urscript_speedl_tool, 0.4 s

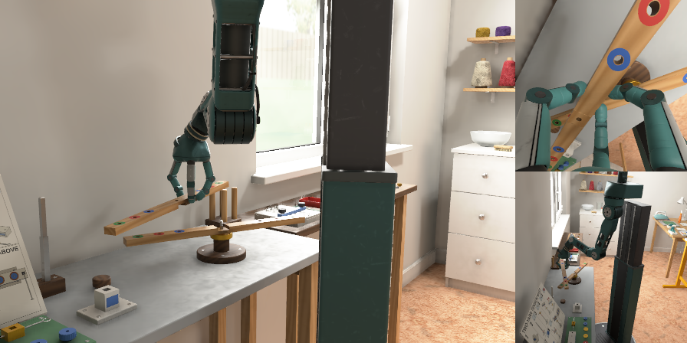R -163 267 1265, -1 100 0, 90 0 -43, 30, tips 0 -31 152, 16 10 149, -17 10 149. Base. Camera 412, 0 16 99, 100 -1 0

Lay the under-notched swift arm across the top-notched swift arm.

speedl(in_tool([0.082, 0.105, -0.001, 0.02, -0.02, -1.38]), a=5)
rq_move(229)
set_thumb([0.000, 0.003, -0.001])
set_index([0.004, 0.000, 0.002])
set_middle([-0.005, -0.002, 0.001])
set_base([0.000, 0.000, 0.000])
